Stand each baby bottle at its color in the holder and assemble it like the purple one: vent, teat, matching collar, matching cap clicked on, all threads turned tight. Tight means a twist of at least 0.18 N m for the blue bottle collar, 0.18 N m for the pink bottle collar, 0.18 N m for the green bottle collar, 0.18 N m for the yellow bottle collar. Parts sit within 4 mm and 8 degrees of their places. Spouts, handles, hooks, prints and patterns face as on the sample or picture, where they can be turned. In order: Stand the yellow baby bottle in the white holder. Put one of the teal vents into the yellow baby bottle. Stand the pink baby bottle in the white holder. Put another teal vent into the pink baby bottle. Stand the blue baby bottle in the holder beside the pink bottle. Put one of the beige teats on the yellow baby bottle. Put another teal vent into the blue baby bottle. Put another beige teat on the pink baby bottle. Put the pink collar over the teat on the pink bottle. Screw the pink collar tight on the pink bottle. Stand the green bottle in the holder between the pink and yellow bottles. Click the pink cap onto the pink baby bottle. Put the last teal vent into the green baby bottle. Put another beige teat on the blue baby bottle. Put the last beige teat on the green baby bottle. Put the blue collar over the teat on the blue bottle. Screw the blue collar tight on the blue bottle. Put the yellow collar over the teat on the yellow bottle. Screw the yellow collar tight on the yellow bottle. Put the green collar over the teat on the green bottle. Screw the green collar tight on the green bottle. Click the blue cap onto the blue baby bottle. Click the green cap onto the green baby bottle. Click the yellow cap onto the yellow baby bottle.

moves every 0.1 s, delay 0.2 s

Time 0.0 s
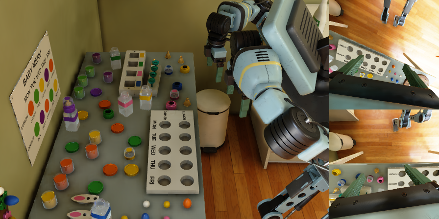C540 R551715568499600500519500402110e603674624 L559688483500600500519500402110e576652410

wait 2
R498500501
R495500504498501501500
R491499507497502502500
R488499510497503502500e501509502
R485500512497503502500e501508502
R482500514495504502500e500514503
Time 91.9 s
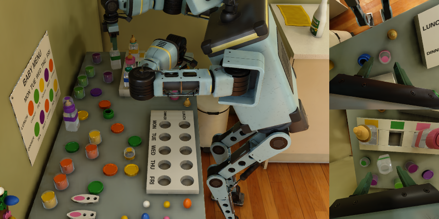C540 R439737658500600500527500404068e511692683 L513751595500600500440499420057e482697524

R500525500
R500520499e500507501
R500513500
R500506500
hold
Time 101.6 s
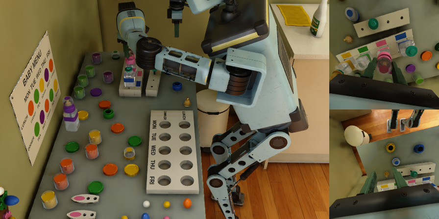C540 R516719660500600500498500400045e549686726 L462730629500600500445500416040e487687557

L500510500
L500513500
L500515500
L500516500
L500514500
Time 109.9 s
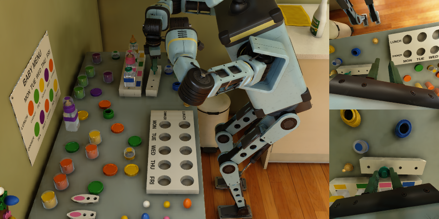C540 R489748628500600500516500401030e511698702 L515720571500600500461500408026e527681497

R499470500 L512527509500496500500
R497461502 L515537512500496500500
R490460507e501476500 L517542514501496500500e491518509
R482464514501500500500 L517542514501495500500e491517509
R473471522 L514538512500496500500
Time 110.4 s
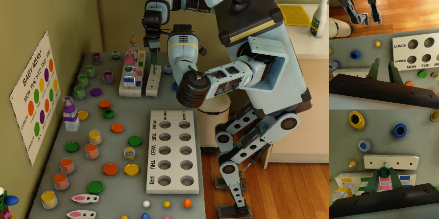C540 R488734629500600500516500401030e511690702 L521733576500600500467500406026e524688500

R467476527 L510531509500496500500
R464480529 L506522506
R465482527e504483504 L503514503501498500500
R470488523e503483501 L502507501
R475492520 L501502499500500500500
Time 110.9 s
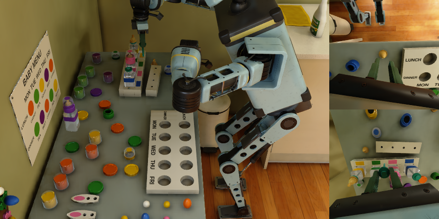C540 R472719641501600500516500401030e513682704 L526750581500600500474500404026e520696504

R482498514 L500499500
R489504509
R495503504
hold
hold
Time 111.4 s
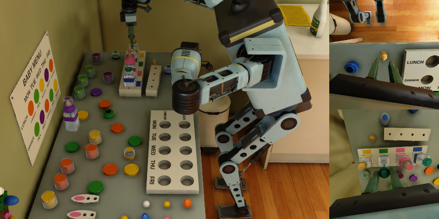C540 R462718649500600500516500401030e513680704 L527751581500600500474500403026e520697504

hold
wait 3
R500506499
R500512499
R501519500
R500523501 L500501500
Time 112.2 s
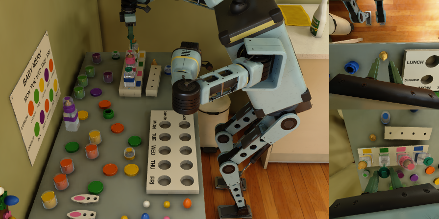C540 R462719649500600500516500401030e513682704 L527751581500600500474500403026e520697504

R500525500 L499504501
R500524500 L499509501
R500520500 L499514501500500501500
R501515500e501504503 L500516501
R500511499 L501513501
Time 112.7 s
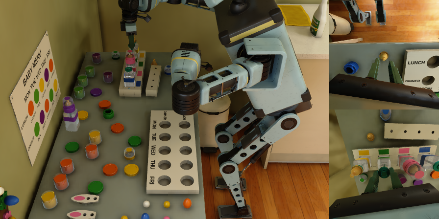C540 R462732649500600500516500401030e513688706 L526754581500600500474500403026e520699504

R500508500 L500509500
R500505500
hold
L500500500500500500474
hold
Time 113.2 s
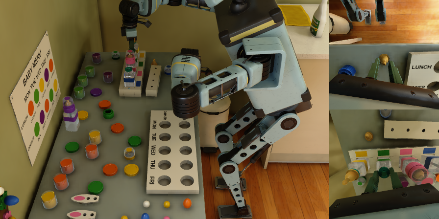C540 R462736649500600500516500401030e513689706 L526759582500600500474500403026e520701504

hold
hold
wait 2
R500501500500500500515
hold
hold
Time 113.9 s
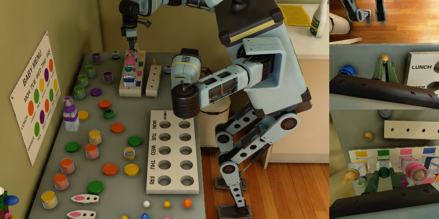C540 R462736649500600500516500401030e513689706 L527759582500600500474500403009e520701504

hold
R500496500 L500496500
R500489500 L500488500
R502481501 L499476500e499482502
R505477503 L499464500e500474500
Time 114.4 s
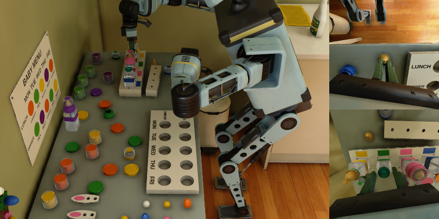C540 R462734649500600500516500401045e513688706 L526756582499600500474500403009e520700504

R511483507500500500481 L495459502
R518495512 L487463505
R526512516 L475472511
R530524518 L462480516499500500500
R531532519 L455485519
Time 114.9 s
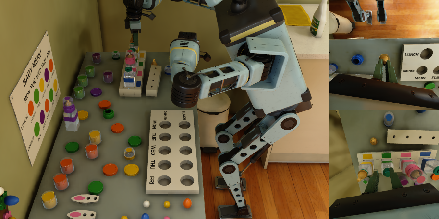C540 R470729654500600500516500401026e516686714 L521738584500600500474500403009e519689506

R530534519 L452488519e488494523
R527532516e516513524 L451488519e488492523
R521528512 L452488519e489492527
R514521507 L451488519
R509518505 L451490519
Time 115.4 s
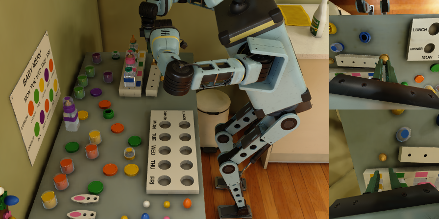C540 R484746663499600500516500401026e525694729 L495730594500600500474500403009e512685519

R504509503 L451489519
L452489519
L456492517
L463496514
L472500511
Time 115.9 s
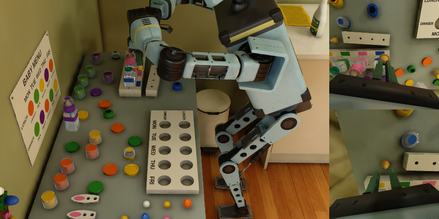C540 R487751664500600500516500401026e526697731 L470724604500600500474500403009e507683538

L482503507
L490504504
L496503501499500500500
hold
L500500500500500500500
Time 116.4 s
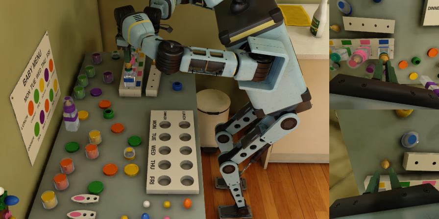C540 R487751664500600500516500401026e526697731 L461725607500600499474499403009e506683546

hold
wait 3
R501505498 L499504500
R501510497 L499508501
R501515497 L499510501
R501517498 L500508500
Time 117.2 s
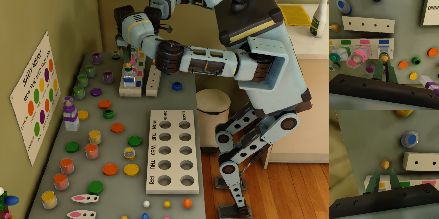C540 R487752664500600500516500401026e526698730 L461726608500600499474499403009e506684546

R501515499
R500510500 L500502500
R500505500
hold
hold
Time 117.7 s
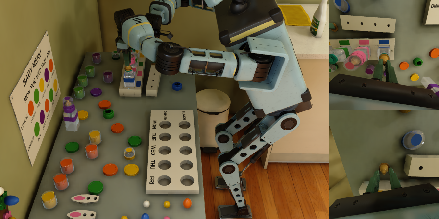C540 R487759663500600500516500401026e526701730 L461728608500600500474500403009e506685546

R500500500500500500474
hold
hold
hold
hold
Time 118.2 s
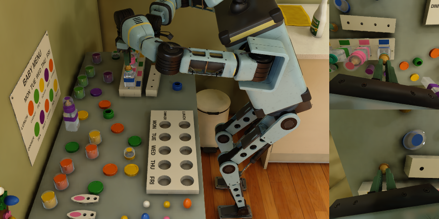C540 R487759663500600500516500401009e526701730 L461728608500600500474500403009e506685546

hold
L500500500
hold
hold
hold
L500500500500500500517
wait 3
L500498500
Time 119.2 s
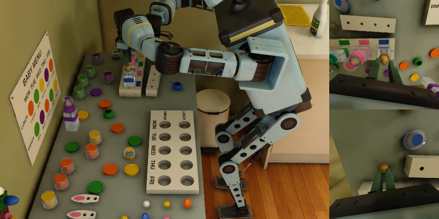C540 R487759663500600500516500401009e526701730 L461728608500600499474499403026e506685546

L500492500
L501484500
L505476500
L514474501500500500536
L526481502
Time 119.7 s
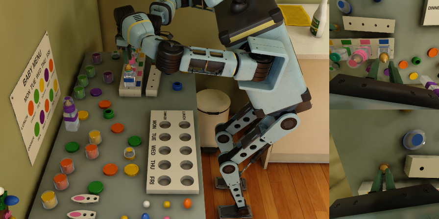C540 R487759663500600500516500401009e526701730 L462722608500600499474499403026e506681547

R500498500 L536490502
R500491500 L544497503
R499481500 L548499503
R499469500 L551500503
R497460498 L550500504
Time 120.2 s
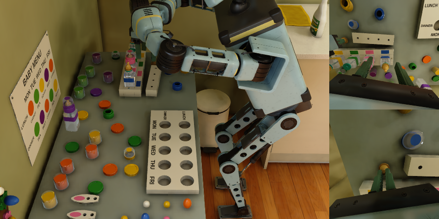C540 R487755663500600500516500401009e526699730 L482716609499600499474499403062e508679539

R491456495 L548501504501500499500e502496492
R483457491 L544502503
R474461486 L536505502
R469468483 L528508502
R466472482 L518506502
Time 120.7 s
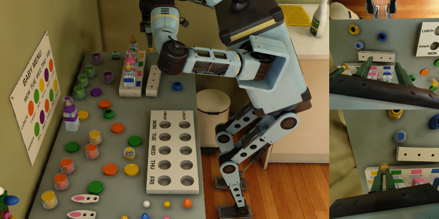C540 R480733659500600500516500401009e521689723 L506717611499600500474500403062e509678535

R467479483 L510505501
R471489485 L504503500
R476498488e491495478
R483503492e494497485 Le500497499
R491503495
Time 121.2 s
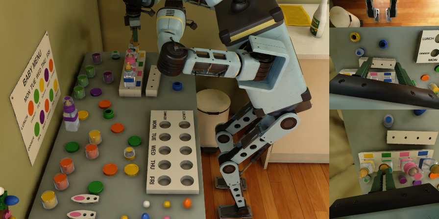C540 R464724651500600500516500401009e514684708 L511720611500600500474500403062e508679535

R496500498
hold
hold
hold
hold
hold
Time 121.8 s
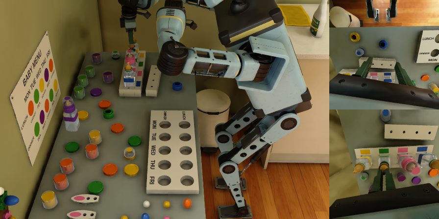C540 R462725649500600500516500401009e513684705 L511720611500600500474500403062e509678535

hold
R500504500
R501508499
R501510499
R500508500
R500505500
R500502500
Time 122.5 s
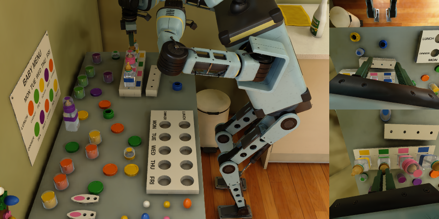C540 R462728649500600500516500401009e513686706 L511720611500600500474500403062e509678535

hold
hold
R500500500500500500517
hold
hold
hold
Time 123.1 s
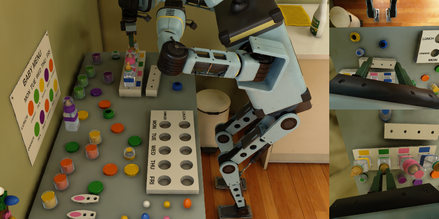C540 R462729649500600500516500401026e513686706 L511720611500600500474500403062e509678535

R500496500 L501504500
R500489500 L502511501
R502480502 L504523502
R505473504 L507536502
R512475511500500500536 L508544503
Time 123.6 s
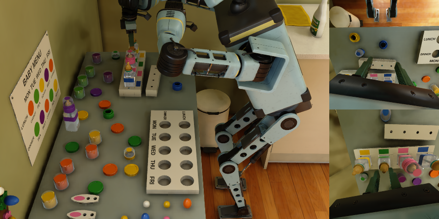C540 R462724649500600500516500401026e513684706 L512725612500600500474500403062e508681535

R521483519 L508548503
R529492528e517495535 L508545503
R535497532 L506537502
R538500533 L504527501
R538501533 L502519501
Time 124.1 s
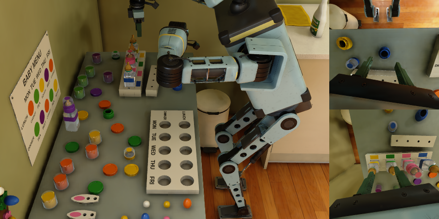C540 R474716661499600500516500401062e520681720 L516748613500600500474500403062e506694536

R533502530 L501511500
R527505524
R520507517
R513507511
R507506506500500499500
